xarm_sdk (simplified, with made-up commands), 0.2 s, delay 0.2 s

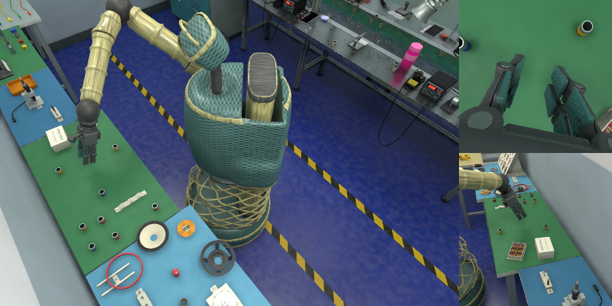R 609 205 892, 25 33 -91, 68 -73 -7, 41. Camera -46 938 1987, 3 -58 -81, -100 -5 1
arm.set_servo_cartesian([609.1, 205.0, 891.9, -175.3, -24.1, 41.2])
arm.set_gripper_position(311)

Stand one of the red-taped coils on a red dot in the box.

arm.set_servo_cartesian([568.6, 297.7, 893.8, -174.8, -32.3, 54.2])
